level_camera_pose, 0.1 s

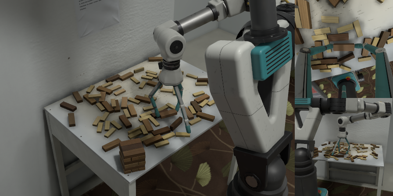R 93 850 1069, 3 100 -6, 99 -3 -11, 139, tips 0 -45 200, 39 22 199, -119 69 177. Base. Camera 881, 1 59 81, 100 -1 0
R523712517503600494599497489139t500500500i500500500m500500500 B500500500

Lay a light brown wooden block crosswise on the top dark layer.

R519697510504600494600497508124t500503500i497496499
